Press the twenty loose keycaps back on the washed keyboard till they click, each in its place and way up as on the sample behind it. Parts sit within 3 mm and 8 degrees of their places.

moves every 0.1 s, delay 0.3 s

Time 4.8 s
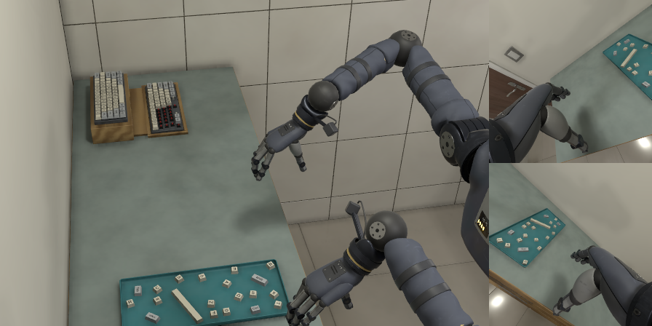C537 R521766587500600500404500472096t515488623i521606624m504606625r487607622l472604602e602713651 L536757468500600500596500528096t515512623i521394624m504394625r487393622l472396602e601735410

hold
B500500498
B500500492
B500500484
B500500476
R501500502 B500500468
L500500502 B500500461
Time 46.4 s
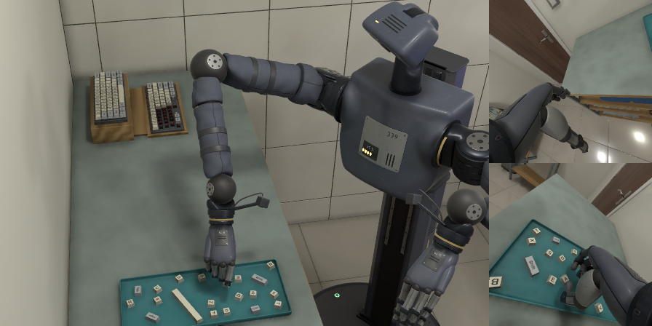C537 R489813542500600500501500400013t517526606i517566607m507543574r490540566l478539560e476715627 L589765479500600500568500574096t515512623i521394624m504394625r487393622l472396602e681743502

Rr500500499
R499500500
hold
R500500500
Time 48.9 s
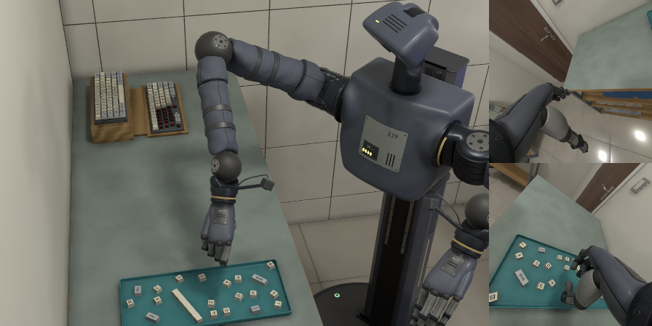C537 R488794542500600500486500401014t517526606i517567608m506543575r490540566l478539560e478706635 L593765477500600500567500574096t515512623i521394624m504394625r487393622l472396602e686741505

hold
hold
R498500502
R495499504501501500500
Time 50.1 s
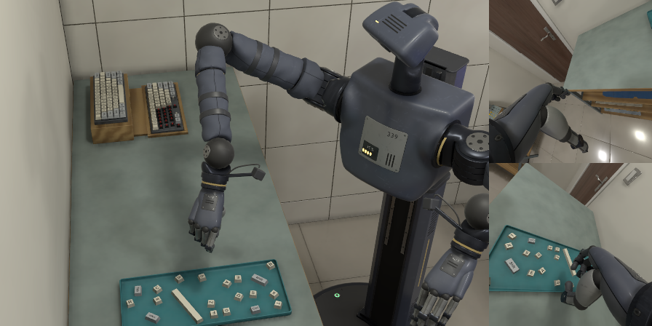C537 R477790551495600505476503403014t517526606i517567608m506543575r490540566l478539560e479702644 L593765477500600500567500574096t515512623i521394624m504394625r487393622l472396602e686741505

R471491544505513503500e509491531
R472492547505514502500e510493532
R476493550504515501500e510496535
R480495552504515500500e511498537
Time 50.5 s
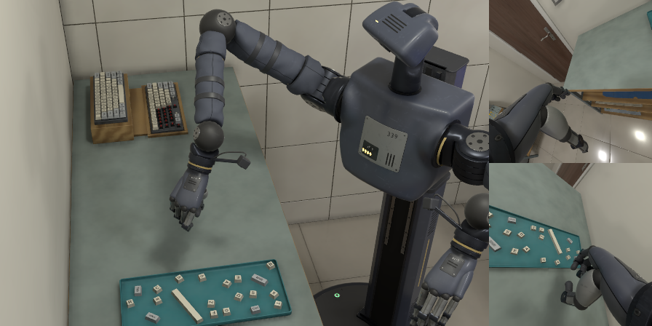C537 R464786568491599511459507409014t517526606i517567608m506543575r490540566l478539560e483698657 L593765477500600500568500574096t515512623i521394624m504394625r487393622l472396602e686742505

R485498553504515498500e512502537
R490501552503515497500e512506537
R494503548502514497500
R497503541501512497500
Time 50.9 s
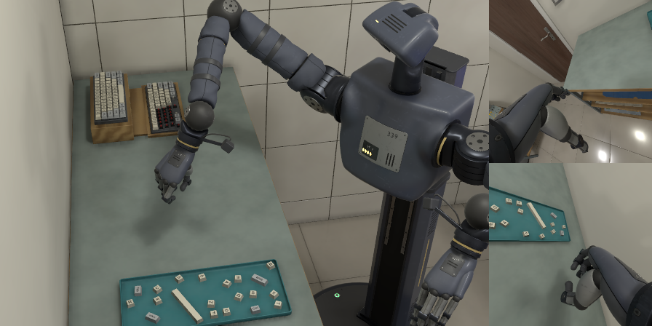C537 R454784590494598519440511421014t517526606i517567608m506543575r490540566l478539560e487698674 L593765477500600500568500574096t515512623i521394624m504394625r487393622l472396602e686742505

R498503533499509497500e510518532
R498503525497505498500e509522530
R498504518496502498500e507524526
R500505512496501498500e505526522
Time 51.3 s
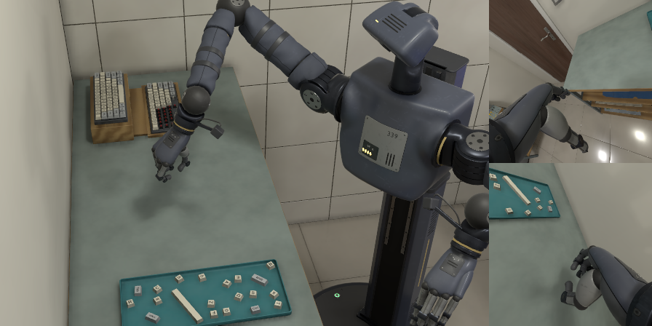C537 R452785610503598520426515434014t517526606i517567608m506543575r490540566l478539560e492704690 L593765477500600500568500574096t515512623i521394624m504394625r487393622l472396602e686741505

R503507506496500498500e503528518
R505508500495498498500e501529514
R507508495495496498500e499530511
R508508490495495498500e497530507
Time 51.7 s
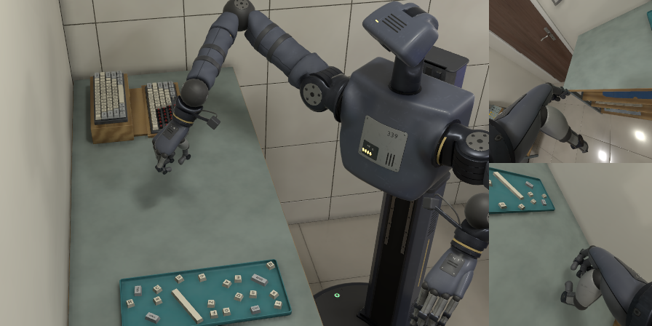C537 R452787617507599513424513436014t517526606i517567608m506543575r490540566l478539560e495716700 L593765477500600500567500574096t515512623i521394624m504394625r487393622l472396602e686742505

R509507486496494499500e494529501
R510506483496493499500e493526498
R511504480496493499500e492526497
R511503479497492500500e490523492
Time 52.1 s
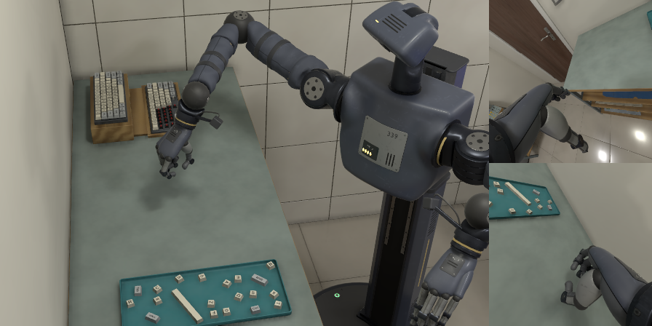C537 R455791614509599506429510431014t517526606i517567608m506543575r490540566l478539560e494729703 L593765477500600500567500574096t515512623i521394624m504394625r487393622l472396602e686742505

R512501478498491501500e490518490
R512500477498491501500
R511498478498491502500
R510497479498491502500e490511489
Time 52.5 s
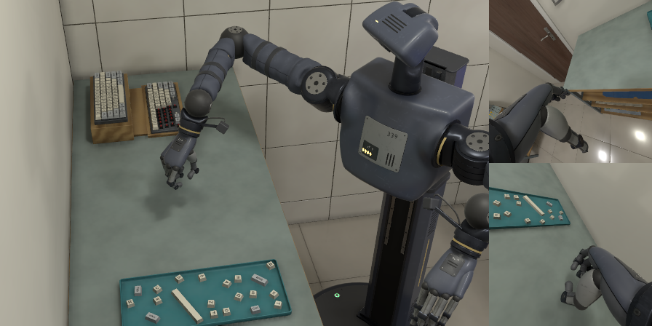C537 R460792605509600502438507422014t517526606i517567608m506543575r490540566l478539560e490739700 L593765477500600500567500574096t515512623i521394624m504394625r487393622l472396602e686742505

R510497481498492502500
R510497483499493502500e491507489
R509496485500493503500
R507495486500494503500
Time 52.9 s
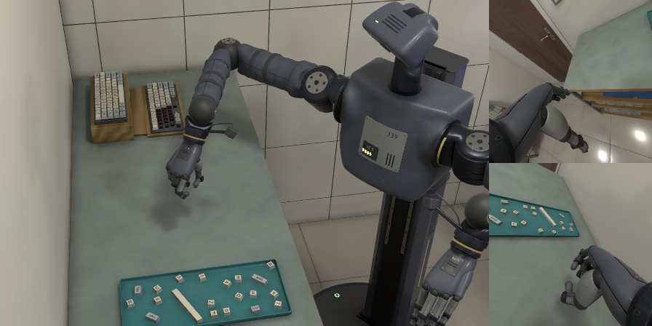C537 R465791594506600500450503413014t517526606i517567608m506543575r490540566l478539560e486744695 L593765477500600500567500574096t515512623i521394624m504394625r487393622l472396602e686741505

R507497488499495502500e494500492
R505497491499496502500e495493494
R504497494500497502500e496495495
R503498496500497501500e497498495
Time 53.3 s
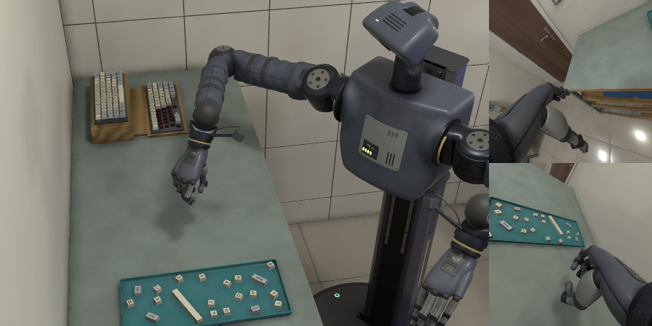C537 R468790588502600500457501410014t517526606i517567608m506543575r490540566l478539560e482746690 L593765477500600500567500574096t515512623i521394624m504394625r487393622l472396602e686741505

R502499497
hold
hold
hold
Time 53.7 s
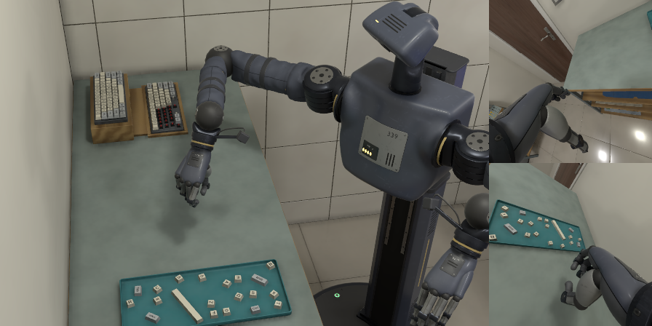C537 R470789586500600500462500408014t517526606i517567608m506543575r490540566l478539560e481745689 L593765477500600500567500574096t515512623i521394624m504394625r487393622l472396602e686742505

R502501497500503500500t500501500i500499499l501500499
R504503492500507500500t500503500i500496499m500500498r500500499l501500498
R506505487500511500500t500501500i500499500m500500499r500500501l500500499
R508507483501515500500t501503499i501497499m500500499r500500499l500500499
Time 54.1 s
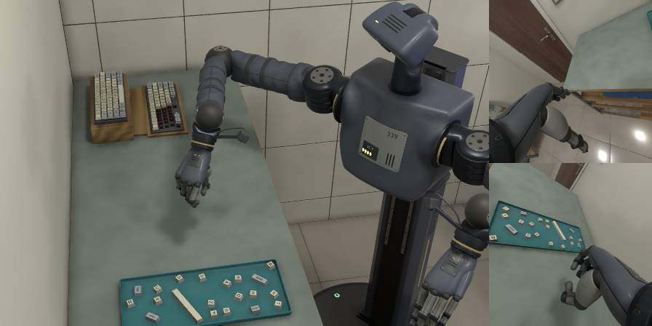C537 R470789585500600500460500408013t517527606i517567608m506543575r490540566l479539560e481745688 L593765477500600500567500574096t515512623i521394624m504394625r487393622l472396602e686742505

R510507480501517500500t501500500i500501500m500500501r500500501l500500501
R510507479500518501500
R510507479500518501500t500499501
R510508479500518500500
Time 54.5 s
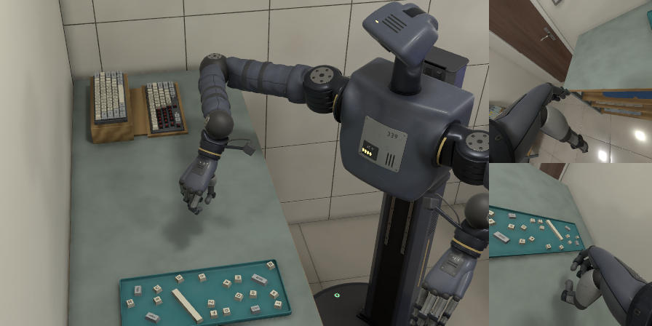C537 R474792578500600501442501419009t518529605i518564607m506543573r490540565l479539559e476749678 L593765477500600500567500574096t515512623i521394624m504394625r487393622l472396602e686742505

R510508478500518500500
R510508478500519500500
R511507479500519500500
R511507479500518500500
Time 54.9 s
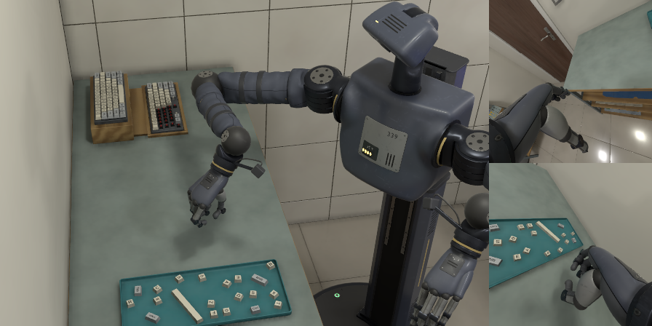C537 R478795569500600500422500437011t518528606i518566607m506543574r490540566l479539560e472754661 L593765477500600500567500574096t515512623i521394624m504394625r487393622l472396602e686742505

R511507479500518500500
R510508479500518501500
R510508479500518501500e507507458
R510507479500518500500e507501461
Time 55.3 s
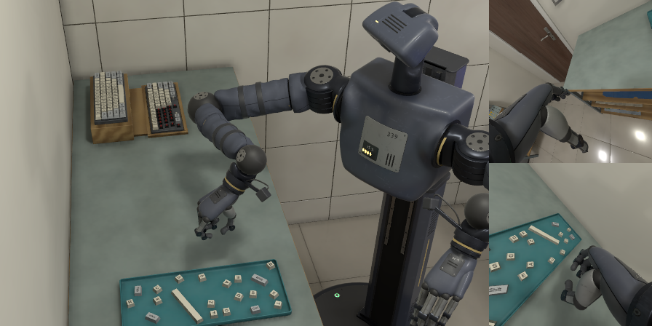C537 R483799558500600500406501465011t518528606i518566607m506543574r490540566l479539560e472760642 L593765477500600500567500574096t515512623i521394624m504394625r487393622l472396602e686742505

R510507479500518500500e508495461
R511508479500518500500e510495462
R511508479500518500500e512495463
R511509479500518500500e514496464
